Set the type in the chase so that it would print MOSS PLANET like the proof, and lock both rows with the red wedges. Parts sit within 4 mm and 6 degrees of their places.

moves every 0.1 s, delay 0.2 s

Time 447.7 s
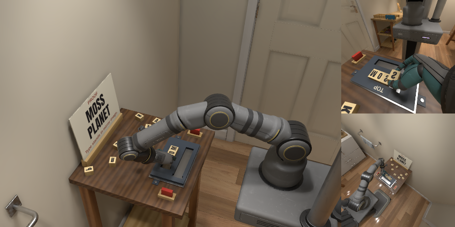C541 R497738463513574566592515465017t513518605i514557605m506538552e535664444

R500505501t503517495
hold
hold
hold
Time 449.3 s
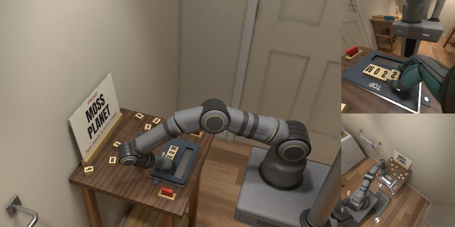C541 R498744463521576562593504463017t515518604i514557605m506538552e532673445

hold
Rt500516496
hold
hold
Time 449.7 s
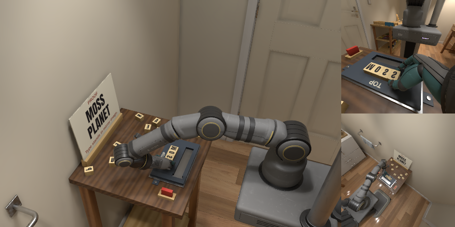C541 R497745464524576561593500463017t514518604i514557605m506538552e531677445

R501500502500500500500t500508499i500492498
Rt501500500i500499500
Rt501499500i500501500
R500499501t501499500i501502500
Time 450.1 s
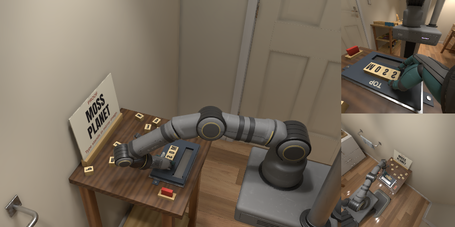C541 R498745464524576561593500463019t514517604i513558605m506538552e531677445

R500497501t501499500i501503500
R500493501t500498500i500503500
R501486501500499500500t500492500i500509500m500499504
R501481501499496500500t499493500i499509500m500498506
R502481501496488501500m500499507
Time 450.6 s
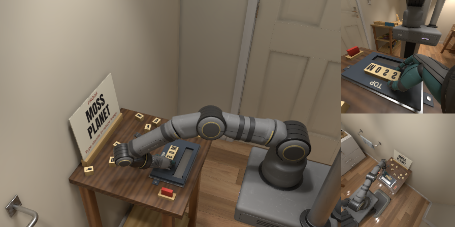C541 R497743464524576561593501463022t514515604i514561605m506538552e531675445

R502486501492479502500t499498500m500500506
R503492501489470502500
R503496502487463501500m500500503
R503497502485459499500
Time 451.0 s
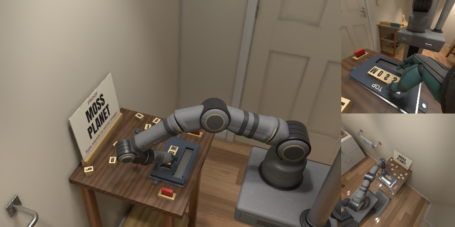C541 R498737464508581558599500486032t513509604i513569605m506537561e535663445

R502498502485458497500
R496498502486458495500
R489499501486458494500
R479499500487458492500
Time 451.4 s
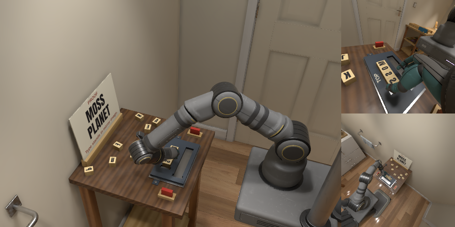C541 R497737464486589543595500531032t513509604i513569605m506536562e543650447

R471499499488458491500
R465499498490458489500
R463499498492458488500
R462499498494458487500
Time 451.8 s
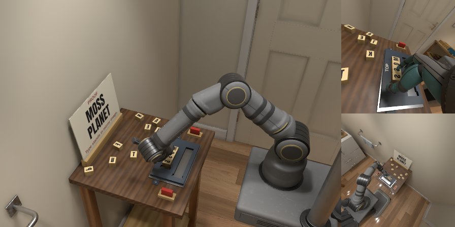C541 R489737463479596518566500575032t513509604i513569605m506536562e545647449

R461499497495457486500
R461499496497457486500
R461500496499458485500
R461500495501458486500
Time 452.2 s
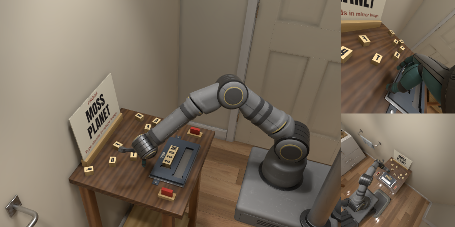C541 R475737462492600501518500598032t513509604i513569605m506536562e543651451

R461500495503458486500
R462500494505458487500
R462500494507458487500
R462500493509457488500
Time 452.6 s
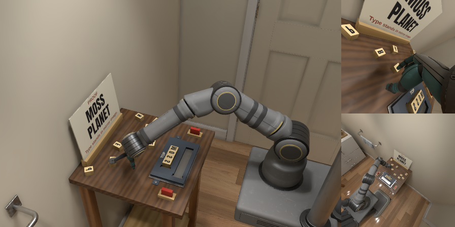C541 R460737460512599505459500591032t513509604i513569605m506536562e538659451

R462500493510457490500
R463501493512458492500
R464501493513458493500
R464501493514458495500
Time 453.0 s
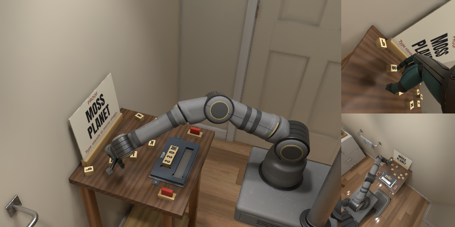C541 R448737458518596522422500562032t513509604i513569605m506536562e534667448

R465501493514458496500
R466501493514459498500
R469502494513462500500
R476506496510470501500
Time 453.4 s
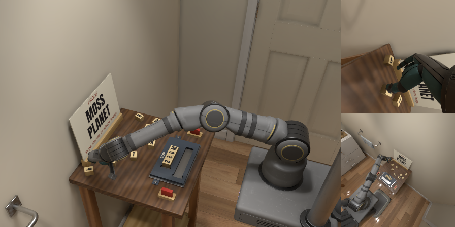C541 R434737456507589546401500514032t513509604i513569605m506536562e532674447

R484509498507479502500
R491509499504488501500
R496506499501495501500
R499504500
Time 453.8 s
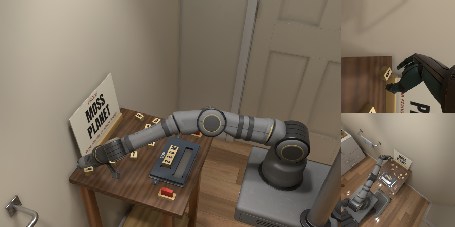C541 R425739455487582556403500478032t513509604i513569605m506536562e531678448

hold
hold
hold
hold
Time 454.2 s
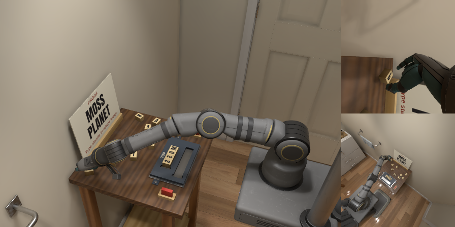C541 R425741455487582556403500477032t513509604i513569605m506536562e531679448

R500506503t500505500i500495500
R500513505
R500515505t500505500
R500511504t500504500i500495500
R500505502t500504500i500495500
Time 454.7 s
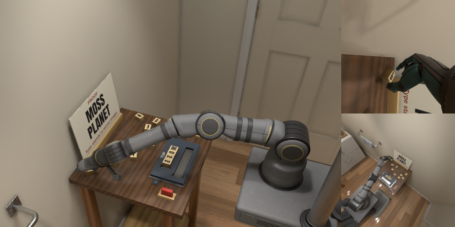C541 R425745456487582556403500477025t513513604i513565605m506536562e531682448

Rt499504500i499495500
Rt499504500i499495500
Rt500504500i500495500
Rt500499500i500498500
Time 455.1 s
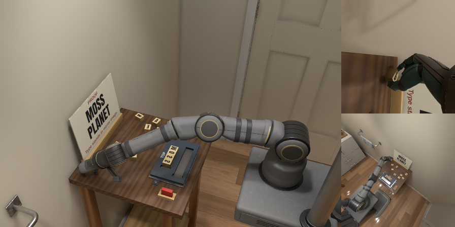C541 R425746456487582556403500477019t513517605i512560606m506536562e530683448

Rt500506499i501493498m500500499
Rt501512497i502488496m500500497
Rt501518496i502484495
Ri502486496m500500497
Ri502485496m500500497
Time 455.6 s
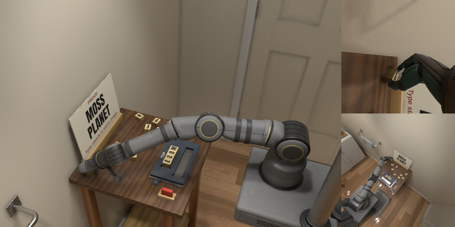C541 R425746456487582556403500477016t513518604i513557605m506537560e530683448

R501497501
R501493501t502516496m500500497
R502483501500501500500
R504475501500504500500
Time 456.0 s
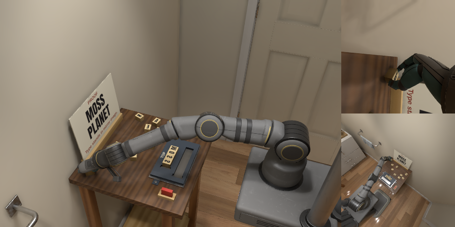C541 R425745456487582556403500477016t512518604i513557605m506537557e531682448

R513472502500512499500m500500498
R524476503500520499500
R537484505500531498500
R546491507500539498500m500501498e505477486
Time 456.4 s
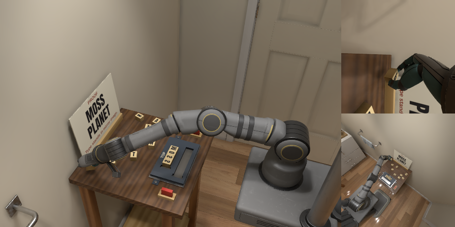C541 R429736457494582557401501489016t513518604i513558605m506537555e532674448

R552497509500544498500
R554499509500545498500
R555499509500546497500
R555499509499546497500
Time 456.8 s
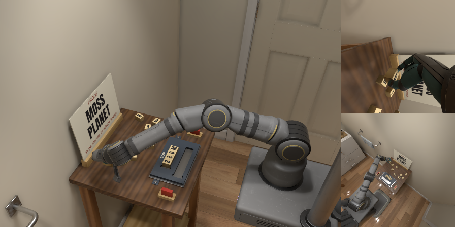C541 R447734459524582551408502539017t513519604i513558605m506538553e533667444

R556500510499547497500
R556500511499547498500
R557500513498547498500
R558499514498546498500
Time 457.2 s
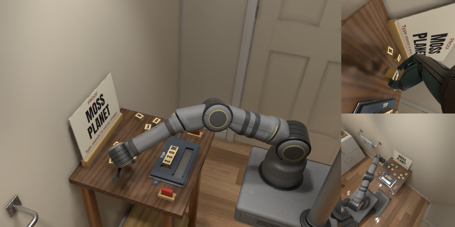C541 R471734462552582524451505587017t513519604i513558605m506538553e534666444

R559499516498546498500
R560500518498546499500
R562500521498546499500
R562500523497546499500
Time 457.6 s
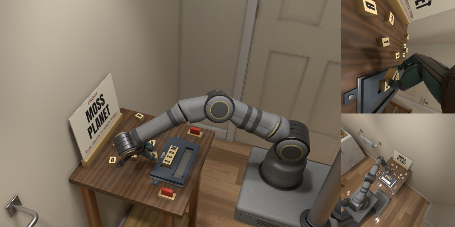C541 R492734466556582490506508600017t513519604i513558605m506538553e537662453

R559499523497546500500
R553499522498547500500e527480528
R541500520498547500500
R528500517498547501500
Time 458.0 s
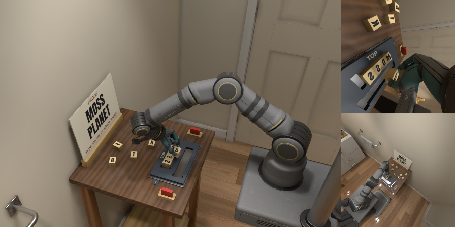C541 R511734472544582462553510584017t513519604i513558605m506538553e547653464

R516501515498546501500e519502528
R510500513498545501500e523506534
R508500512499545501500e530508539
R508499511499545502500e538506539
